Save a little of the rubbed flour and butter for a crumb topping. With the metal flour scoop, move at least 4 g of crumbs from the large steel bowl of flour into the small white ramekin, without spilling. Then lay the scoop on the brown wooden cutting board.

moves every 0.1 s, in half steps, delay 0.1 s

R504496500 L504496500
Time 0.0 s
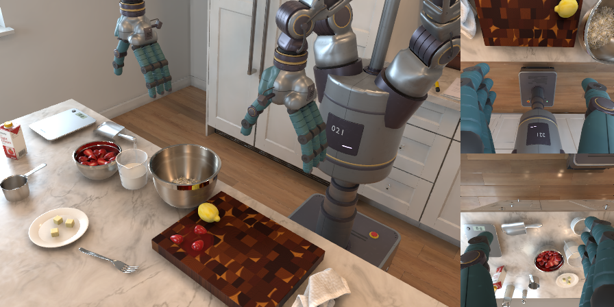C534 R428657611500600500576500436202t500381732i537616735m500616735r463616735e523521649 L546654504500600500424500564202t500620732i537383734m500383734r463383734e638510536

R503498501500502500500t500506500i500494500m500494500r500494500 L514496497
R502500499500506500500t500511500i500489500m500489500r500489500 L530496493
R499506498500512500500t500511500i500489500m500489500r500489500 L554498484
R499510496502516499500t500509499i500489499m500489499r500489499 L577498478
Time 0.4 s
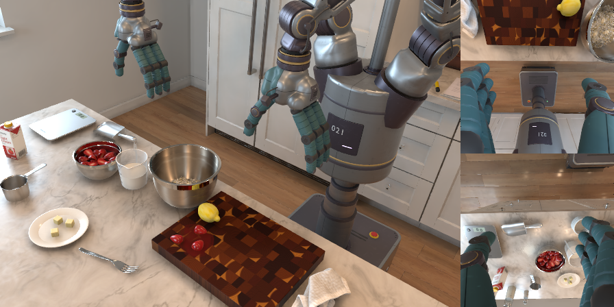C534 R428658611500600500575500433190t500389733i537608735m500608735r463608735e522522649 L549654504500600500424500564202t500620732i537383734m500383734r463383734e640509536

R498514494502520499500t500507499i500489499m500489499r500489499 L596496471
R497516492502522499500t500506500i500489500m500489500r500489500 L609496471
R495518493500522500500t500507500i500488500m500488500r500488500 L612496469
R495518493500522500500t500508500i500487500m500487500r500487500 L614496468
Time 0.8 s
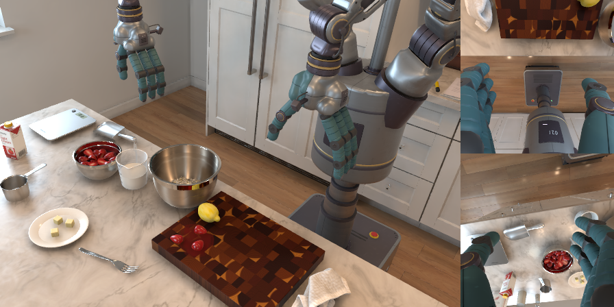C534 R426662610502600501564500423168t500398732i537594734m500594734r463594734e520524646 L568654498499600500424500565202t500620732i537383734m500383734r463383734e653504536

R496520495500524500500t500508500i500488500m500488500r500488500 L613496467
R495520493501524502500t500509499i500488500m500488500r500488500 L615498466
R495520493501524502500t500509499i500487500m500487500r500487500 L614496468
R495518493502522499500t500510500i500488500m500488500r500488500 L616496468
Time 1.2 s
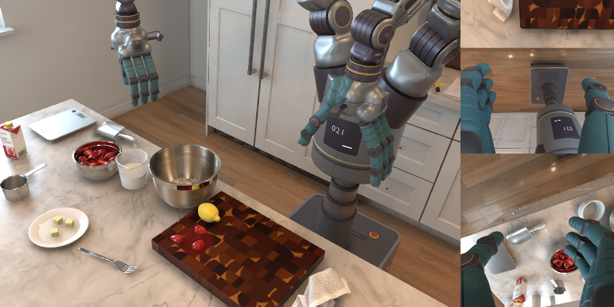C534 R425667609503600501549500413143t500407732i537579734m500579734r463579734e517528643 L591654491499600500424499565202t500620732i537383734m500383734r463383734e669500537

R494518496502522499500t500510500i500488500m500488500r500488500 L615496466
R496520495500524500500t500511500i500489500m500489500r500489500 L613498467
R496520495500524500500t500511500i500495500m500495500r500495500 L606498469
R496518495500524500500t500512500i500495500m500495500r500495500 L598498472
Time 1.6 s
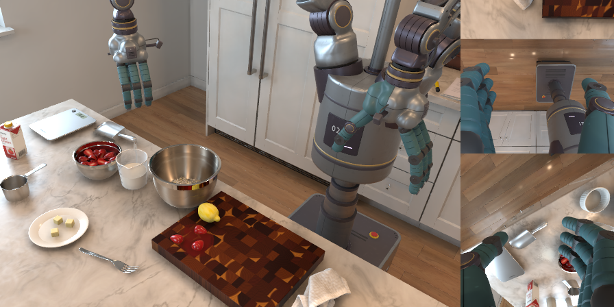C534 R423671607504600502533500406118t500419732i537565734m500565734r463565734e515532639 L614654484499600500424499565202t500620732i537383734m500383734r463383734e683498540

R495518493500522500500t500512500 L582498478
R493518494500524500500t500511500 L561498482
R493520494500524500500t500503500i500498500m500498500r500498500 L537498491
R494522496500524500500t500511499i500493499m500493499r500493499
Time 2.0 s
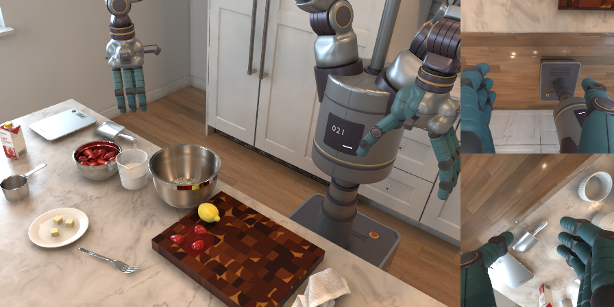C534 R422676606505600501517500401102t500431732i537562734m500562734r463562734e512536637 L629654480499600500424499565202t500620732i537383734m500383734r463383734e692497542

R496520495500522500500t500504500i500499500m500499500r500499500
R496518495499522498500t500509499i500497500m500497500r500497500
R495518493499524498500t500500501i500503501m500503501r500503501
R493518494500524500500t500499500
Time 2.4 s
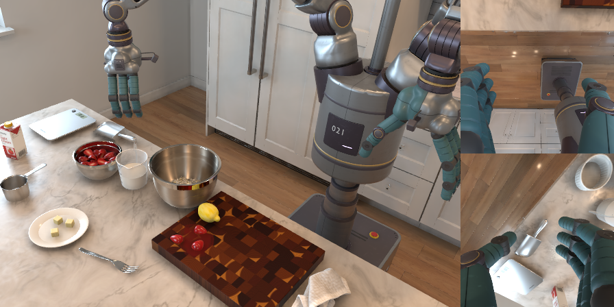C534 R420681605507600500500500400092t500438731i537558734m500558734r463558734e510540634 L630654480500600500423500564202t500620732i537383734m500383734r463383734e692497542

R496520495500524500500i500503500m500503500r500503500
R496518495500524500500 L504496499
R496518495499524498500t500499500
R496518495497522499500
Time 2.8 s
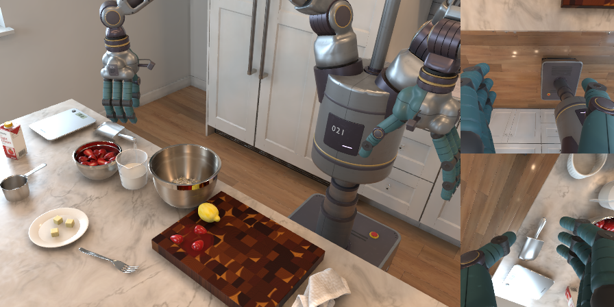C534 R419686604508600499482501402097t500436732i537561734m500561734r463561734e507545632 L630654480500600500424500564202t500620732i537383734m500383734r463383734e692497542

R496518495498522501500
R496518495500524500500
R497518492499524498500
R495518493497524499500
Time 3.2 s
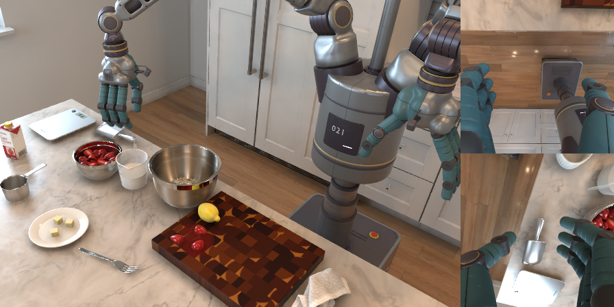C534 R417690603509600497465501406097t500436732i537561734m500561734r463561734e505549630 L630654480500600500423500564202t500620732i537383734m500383734r463383734e692497542

R494518496498522501500 L503498501
R496516495500520500500
R499512496500516500500
R499508498498512501500
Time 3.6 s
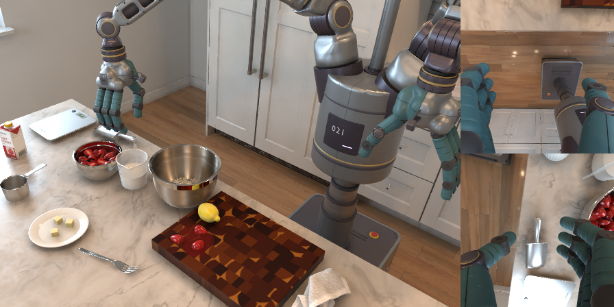C534 R416695601509599496451501413097t500436732i537562734m500562734r463562734e503553629 L630654480500600500423500564202t500620732i537383734m500383734r463383734e692497542

R502502499
R502498499500502500500
hold
hold
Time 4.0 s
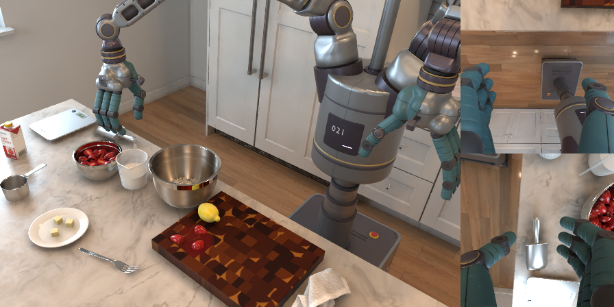C534 R415696601510599495447501415097t500436732i537562734m500562734r463562734e503554629 L630654480500600500423500564202t500620732i537383734m500383734r463383734e692497542

R503494501
hold
hold
R504492500 L506496500
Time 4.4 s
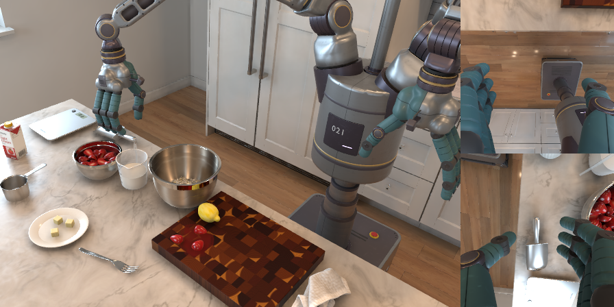C534 R415696601510599495447501415097t500436732i537562734m500562734r463562734e503555629 L630654480500600500424500564202t500620732i537383734m500383734r463383734e692497542

R506490500 L506496500
hold
hold
R503496501
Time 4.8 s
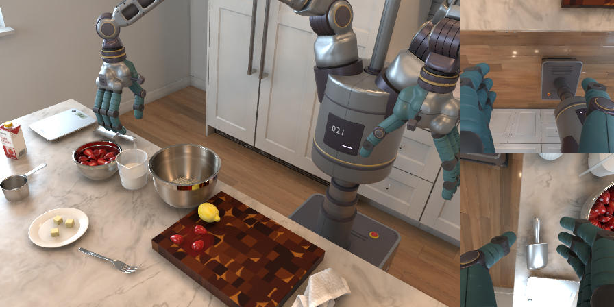C534 R416695601509599495447501415097t500436732i537562734m500562734r463562734e503554629 L630654480500600500424500564202t500620732i537383734m500383734r463383734e692497542

R503496501
R503498501t500504500i500496500m500496500r500496500
R504502500t500510500i500490500m500490500r500490500
R504508500t500512500i500488500m500488500r500488500
R503516503499500503500t500512500i500488500m500488500r500488500
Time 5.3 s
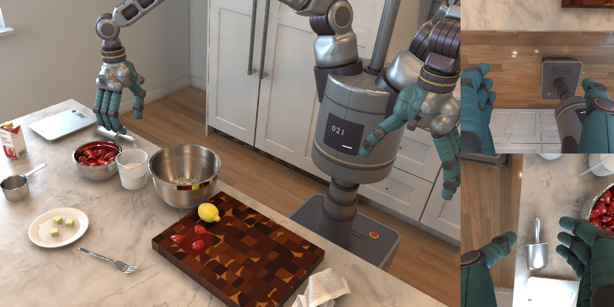C534 R416696601510599495447501415091t500439732i537558734m500558734r463558734e503554629 L630654480500600500423500564202t500620732i537383734m500383734r463383734e692497542

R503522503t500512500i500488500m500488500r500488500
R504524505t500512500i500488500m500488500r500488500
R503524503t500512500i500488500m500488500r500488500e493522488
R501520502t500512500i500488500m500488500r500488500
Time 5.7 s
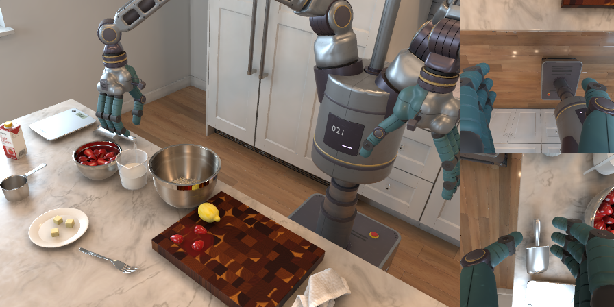C534 R416701601509599494447500415062t500453732i537543734m500543734r463543734e502556629 L630654480500600500424500564202t500620732i537383734m500383734r463383734e692497542

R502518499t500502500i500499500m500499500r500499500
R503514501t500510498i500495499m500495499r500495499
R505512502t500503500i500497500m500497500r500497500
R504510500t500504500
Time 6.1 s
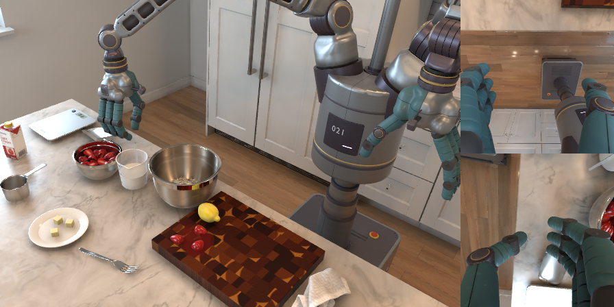C534 R416706602509599494447500415045t500462732i537535734m500535734r463535734e501559628 L630654480500600500424500564202t500620732i537383734m500383734r463383734e692497542

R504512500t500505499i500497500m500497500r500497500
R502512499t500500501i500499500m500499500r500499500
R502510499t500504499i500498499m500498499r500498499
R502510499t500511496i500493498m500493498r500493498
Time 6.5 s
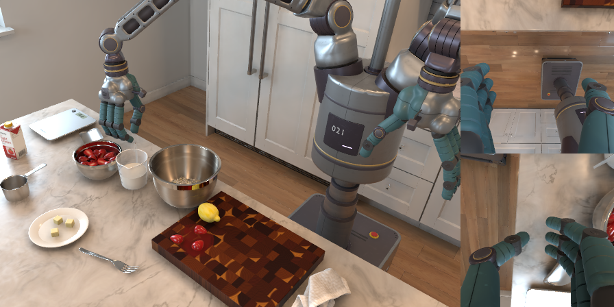C534 R416709602509599494447500415035t500468731i537531734m500531734r463531734e500561627 L630654480500600500424500564202t500620732i537383734m500383734r463383734e692497542

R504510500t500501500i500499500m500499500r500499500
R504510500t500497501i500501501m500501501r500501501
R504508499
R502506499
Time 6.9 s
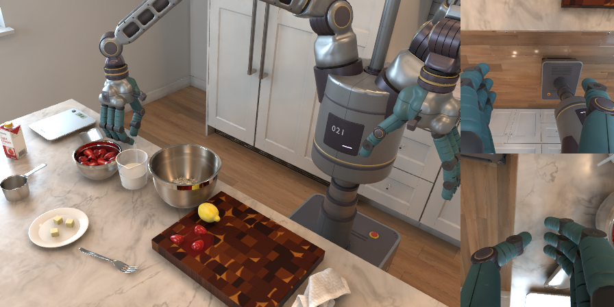C534 R416712602509599494447500415029t500471730i537528734m500528734r463528734e500563627 L630654480500600500424500564202t500620732i537383734m500383734r463383734e692497542

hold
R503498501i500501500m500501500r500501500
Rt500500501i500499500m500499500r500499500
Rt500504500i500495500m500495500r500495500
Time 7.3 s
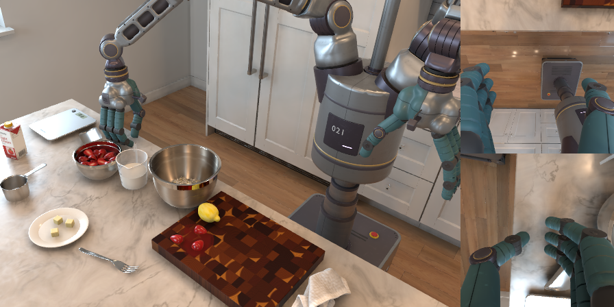C534 R416713602509599494447500415034t500467731i537530734m500530734r463530734e499564627 L630654480500600500424500564202t500620732i537383734m500383734r463383734e692497542

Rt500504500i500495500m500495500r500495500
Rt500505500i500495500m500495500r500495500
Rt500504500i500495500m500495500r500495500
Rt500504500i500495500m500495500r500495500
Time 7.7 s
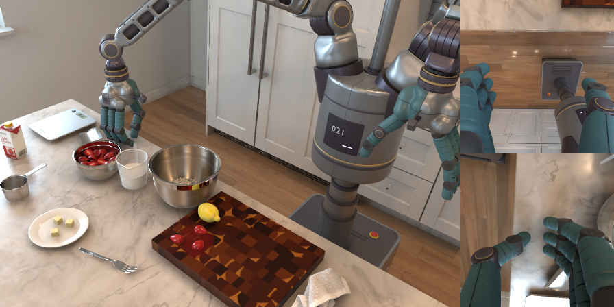C534 R416713602509599494447500415026t500471731i537525734m500525734r463525734e499564627 L630654480500600500424500564202t500620732i537383734m500383734r463383734e692497542

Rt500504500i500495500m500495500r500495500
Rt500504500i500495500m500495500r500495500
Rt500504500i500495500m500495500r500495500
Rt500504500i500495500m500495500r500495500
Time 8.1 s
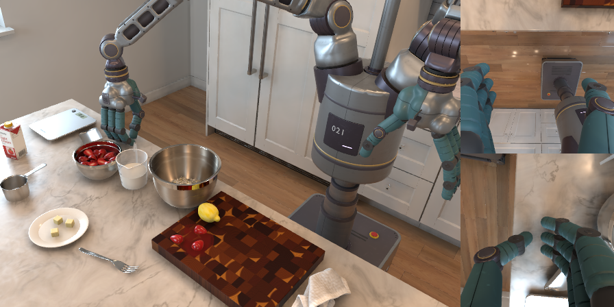C534 R416713602509599494447500415016t500475732i537520734m500520734r463520734e499563627 L630654480500600500424500564202t500620732i537383734m500383734r463383734e692497542

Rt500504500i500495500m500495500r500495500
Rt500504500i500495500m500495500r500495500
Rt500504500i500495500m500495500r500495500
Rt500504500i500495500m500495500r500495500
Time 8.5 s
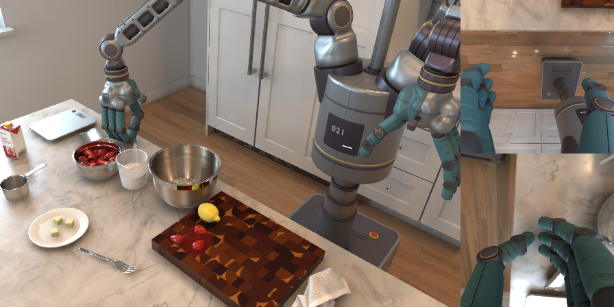C534 R416713602509599494447500415006t500480732i537514735m500514735r463514735e499563627 L630654480500600500424500564202t500620732i537383734m500383734r463383734e692497542

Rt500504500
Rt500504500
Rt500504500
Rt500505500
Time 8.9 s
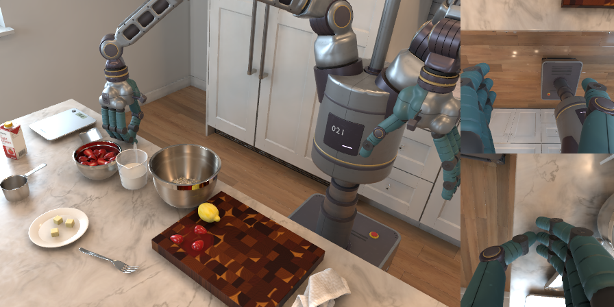C534 R416713602509599494447500415000t500484732i537509735m500510735r463509735e499563627 L630654480500600500424500564202t500620732i537383734m500383734r463383734e692497542

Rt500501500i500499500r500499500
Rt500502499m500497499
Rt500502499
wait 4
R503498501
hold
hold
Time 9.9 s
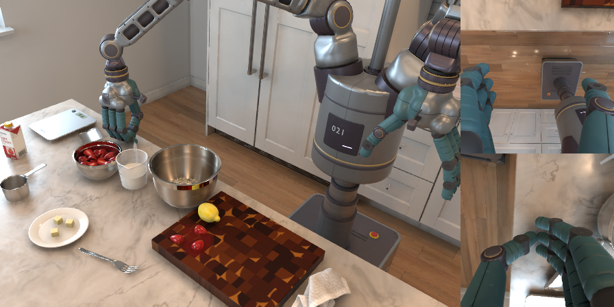C534 R416714602509599494447500415000t500485732i537508735m500510735r463508735e499564627 L630654480500600500424500564202t500620732i537383734m500383734r463383734e692497542

R504494499
R504492499t500500499i500502500m500500499r500502500
R503486501500502500500t500484501i500518502m500513501r500518502
R501480502t500469501i500539501m500534501r500539501
R499470503501504502500t500463501i500544500m500539500r500544500
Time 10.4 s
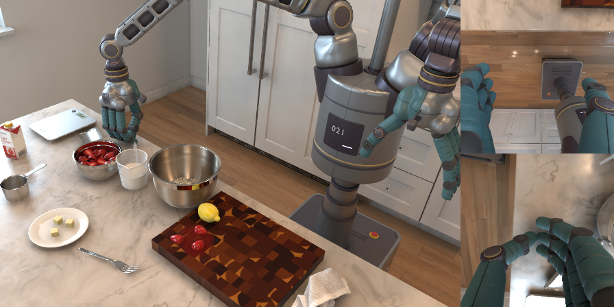C534 R416713602509599494447500415001t500483732i537512735m500513735r463512735e499563627 L630654480500600500424500564202t500620732i537383734m500383734r463383734e692497542

R499462503501506502500t500468499
R495458504501508502500t500477499i500519499m500522499r500519499
R489460504501510502500t500487499m500512499
R478464504501512504500
